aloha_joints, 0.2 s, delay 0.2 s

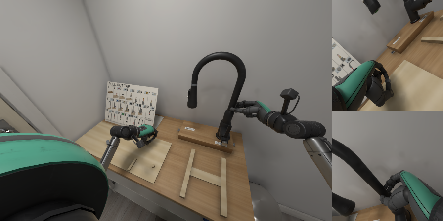R joints 43 19 -31 92 47 -44 65, 630 17 1033, 15 90 -40, 99 -16 1, 19, tips 20 29 124, 22 64 125, 6 62 124, -10 41 61, -22 40 56. L joints -12 13 27 124 40 -69 -24, 408 356 837, 17 -3 -99, -97 15 -17, 3, tips 18 -34 106, 19 -59 108, 6 -45 63, -10 -43 56, -22 -42 51. Torso joints 269. Base. Head 32 31. Camera 118 46 1339, 67 46 -59, 53 -84 -5
[-0.217, 0.224, 0.480, 2.168, 0.694, -1.202, -0.419, 0.03, 0.018, -0.034, 0.106, 0.019, -0.059, 0.108, 0.006, -0.045, 0.063, -0.010, -0.043, 0.056, -0.022, -0.042, 0.051, 0.758, 0.328, -0.544, 1.603, 0.812, -0.766, 1.132, 0.20, 0.020, 0.029, 0.124, 0.022, 0.064, 0.125, 0.006, 0.062, 0.124, -0.010, 0.041, 0.061, -0.022, 0.040, 0.056, 0.269, 0.000, 0.000, 0.000, 0.566, 0.547]

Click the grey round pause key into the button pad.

[-0.195, 0.247, 0.542, 2.009, 1.367, -0.983, -0.890, 0.00, 0.019, -0.044, 0.102, 0.020, -0.050, 0.104, 0.006, -0.045, 0.063, -0.010, -0.044, 0.056, -0.022, -0.042, 0.051, 0.764, 0.315, -0.551, 1.590, 0.800, -0.762, 1.134, 0.05, 0.022, 0.040, 0.122, 0.023, 0.059, 0.124, 0.006, 0.059, 0.123, -0.010, 0.041, 0.062, -0.021, 0.040, 0.055, 0.269, 0.000, 0.000, 0.000, 0.566, 0.547]
